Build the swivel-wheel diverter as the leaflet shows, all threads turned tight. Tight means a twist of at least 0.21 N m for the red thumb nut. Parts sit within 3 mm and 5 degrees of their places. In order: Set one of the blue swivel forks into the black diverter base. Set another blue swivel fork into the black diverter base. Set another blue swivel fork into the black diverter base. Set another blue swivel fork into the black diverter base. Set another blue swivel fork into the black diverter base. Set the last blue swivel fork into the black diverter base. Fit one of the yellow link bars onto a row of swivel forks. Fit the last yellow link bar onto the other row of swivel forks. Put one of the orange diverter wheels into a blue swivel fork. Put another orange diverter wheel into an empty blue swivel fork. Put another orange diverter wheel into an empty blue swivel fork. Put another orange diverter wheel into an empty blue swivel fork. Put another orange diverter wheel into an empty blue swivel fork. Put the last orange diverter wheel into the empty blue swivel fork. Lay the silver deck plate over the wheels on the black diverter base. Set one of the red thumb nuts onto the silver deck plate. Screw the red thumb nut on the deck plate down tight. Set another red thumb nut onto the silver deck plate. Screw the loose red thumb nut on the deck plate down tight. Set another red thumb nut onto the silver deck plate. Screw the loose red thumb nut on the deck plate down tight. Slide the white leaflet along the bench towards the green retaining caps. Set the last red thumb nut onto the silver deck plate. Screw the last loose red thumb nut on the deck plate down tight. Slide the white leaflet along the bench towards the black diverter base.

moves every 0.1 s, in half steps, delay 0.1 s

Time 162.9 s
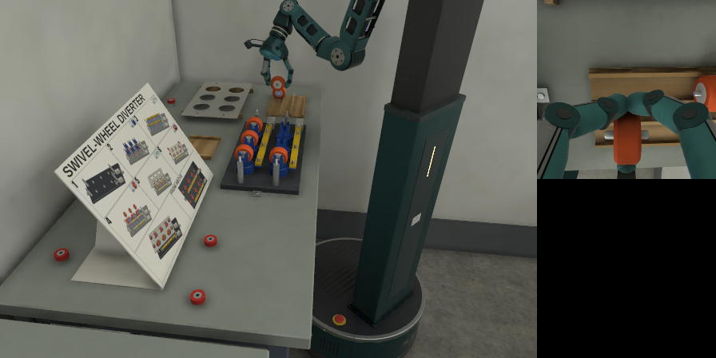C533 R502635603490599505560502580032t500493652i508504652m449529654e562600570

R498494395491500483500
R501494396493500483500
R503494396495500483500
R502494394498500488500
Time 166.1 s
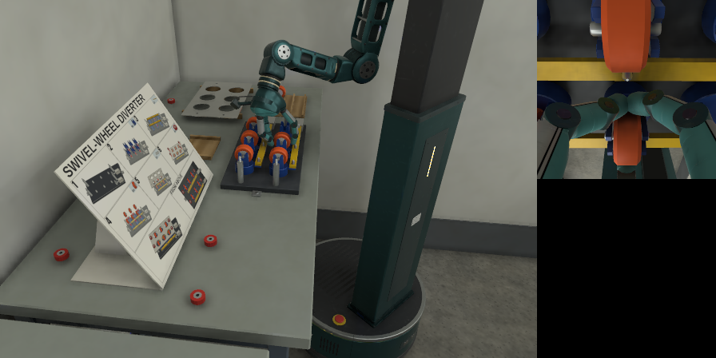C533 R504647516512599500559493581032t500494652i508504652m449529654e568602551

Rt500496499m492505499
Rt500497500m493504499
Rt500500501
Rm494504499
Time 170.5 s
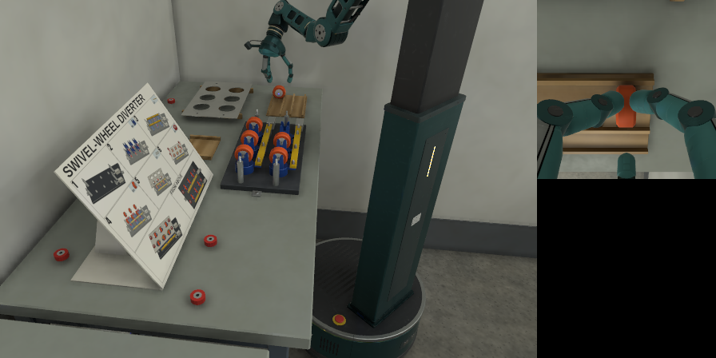C533 R504642635499600500560500580044t500488652i511506652m442534653e551588594

R498540500
R500548500500502500500
R502546500
R504538499
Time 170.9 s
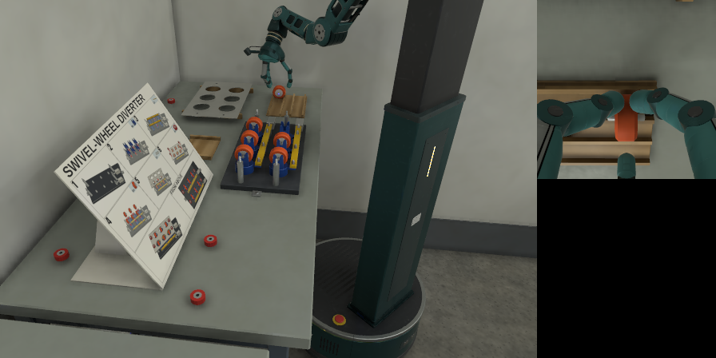C533 R503649635500600500560500580044t500488652i511506652m442534653e550588595

R502526500
R502512500
R500504500
hold
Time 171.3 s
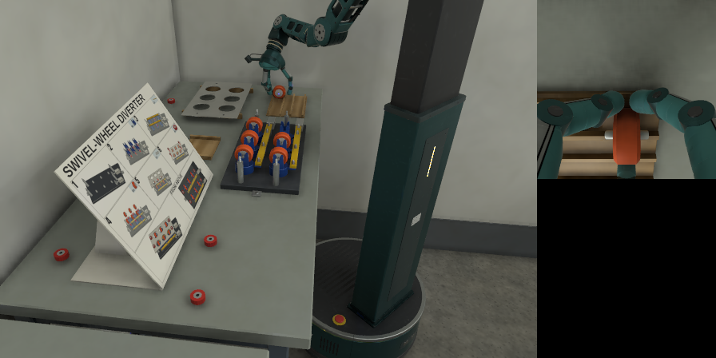C533 R504655635500600500560500580044t500488652i511506652m442534653e550588595

hold
Rt500505499i496498499m506496500
Rm508495501
Rt500504500i496498499m508495501
Ri497498499m508495500
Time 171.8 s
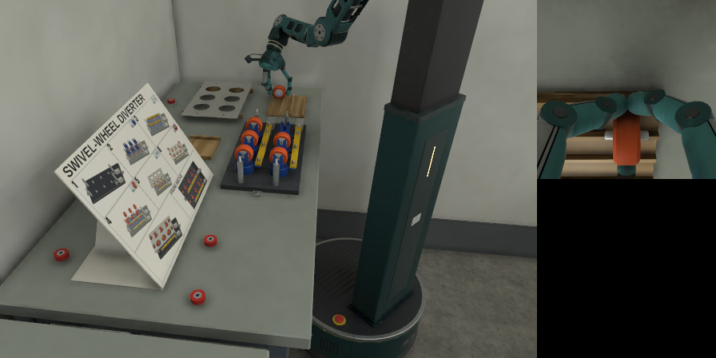C533 R504655635500600500560500580035t500492651i508505652m447530653e550588595

Rm508495500
Rt500503499
Rt500504498i497498499
Rt500505497i495497498
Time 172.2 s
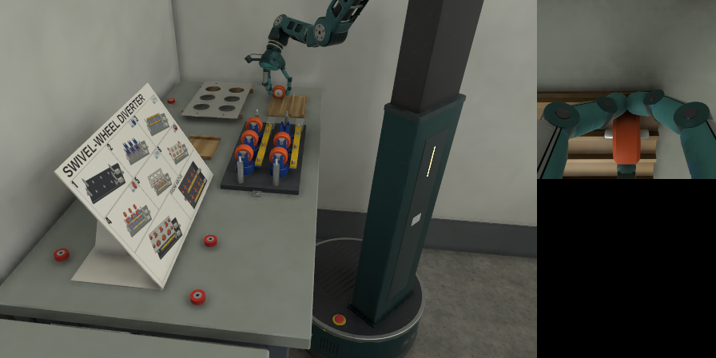C533 R504655635500600500560500580033t500492652i508505652m449529653e551588595

Ri496498498
Ri497499498
Ri498499499
hold
R500496500
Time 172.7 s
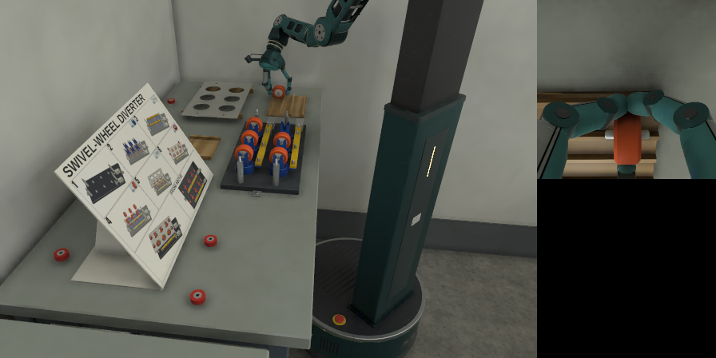C533 R504655635500600500560500580033t500493651i508504652m449529653e551588595

R500478500
R499458496
R501436482507500505500
R503426459512500510500
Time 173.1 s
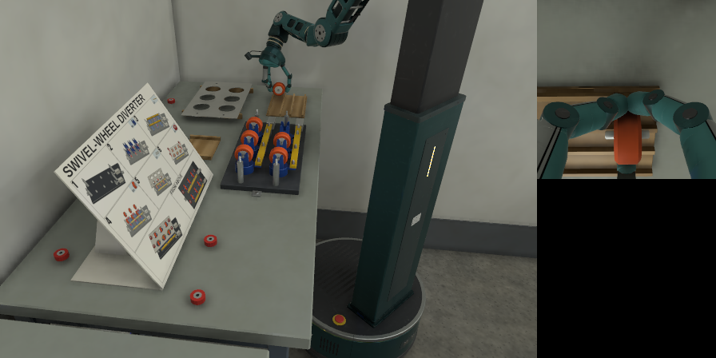C533 R504651635500600500560500580033t500493651i508505652m449529653e551589594

R506442426510500512500
R505466402506500511500
R504484392501500508500
R502488392496500503500
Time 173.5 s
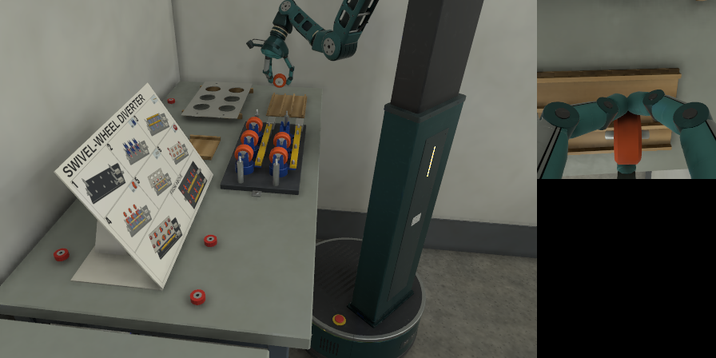C533 R504639622492599507561499580033t500493651i508505652m449529653e558597580

R502488392493498497500
R502488392493498493500
R502488394492500489500
R502488394491500485500
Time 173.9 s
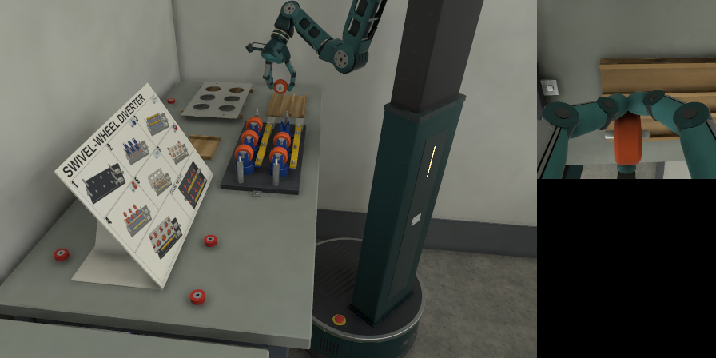C533 R505636599493600505560501580033t500493651i508505652m449529653e564601567

R502488394491500481500
R502488394493500481500
R502488392495500485500
R502488392498500490500
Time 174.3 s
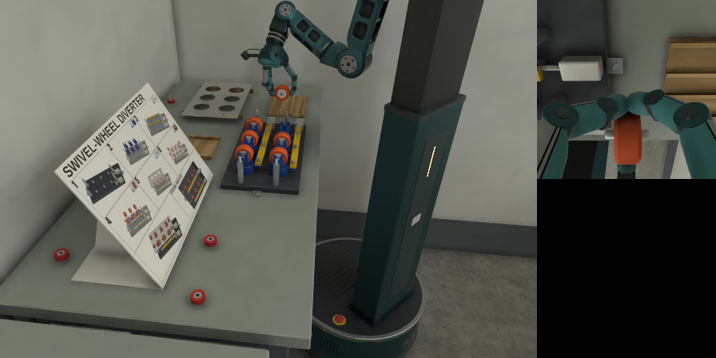C533 R505633576505600500560497580033t500493651i508505652m449529653e566602561

R502488392499500494500
R504488392497500496500
R503488396497500496500
R502496404
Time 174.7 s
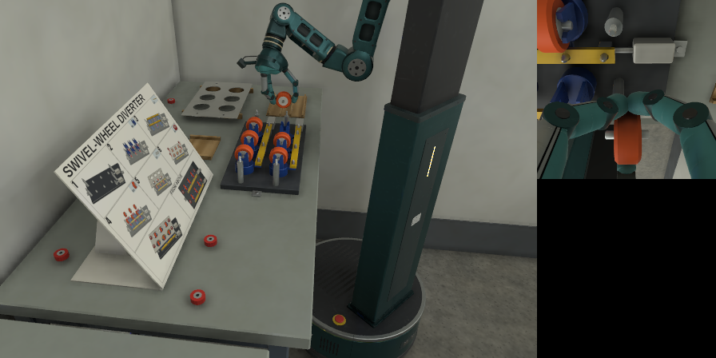C533 R506631553511599499560494580033t500493651i508505652m449529653e568602556

R501514435
R502530467
R500526490
R500510498
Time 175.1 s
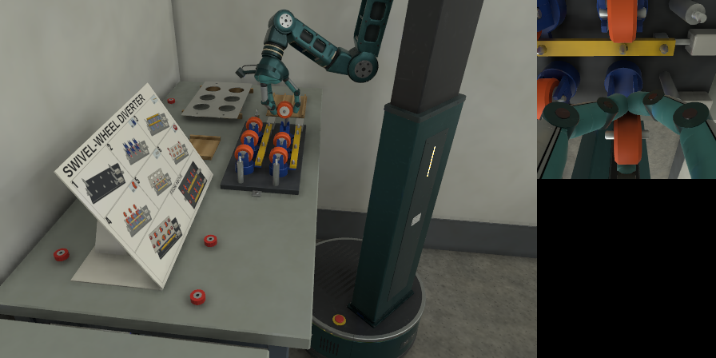C533 R507633538512599499560493580033t500493651i508505652m449529653e570603554

hold
hold
R500512500502500498500
R502524498504498497500
